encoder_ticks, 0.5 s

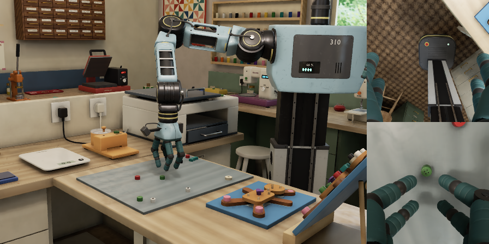R joints 30 104 -65 110 -89 54 -29, 311 -500 54, 0 0 -100, -79 -61 0, 25, tips 18 -21 131, 19 20 132, -19 20 131, -19 -20 131. L joints 110 39 -83 109 -69 103 -16, 396 112 349, 0 0 -100, 0 -100 0, 112, tips 19 66 131, 19 -66 131, -19 -66 131, -19 66 131. Torso joints 803. Base. Camera 1587 -415 455, -98 -3 -21, -3 100 2
2395,3229,1309,3296,1031,2667,1716,25,18,-21,131,19,20,132,-19,20,131,-19,-20,131,3297,2495,1105,3293,1268,3218,1861,112,19,66,131,19,-66,131,-19,-66,131,-19,66,131,803,0,0,2048

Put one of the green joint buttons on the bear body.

2381,3198,1301,3272,1010,2652,1725,27,18,-22,131,19,21,131,-19,20,131,-19,-20,131,3298,2495,1105,3293,1268,3218,1862,112,19,66,131,19,-66,131,-19,-66,131,-19,66,131,802,0,0,2048
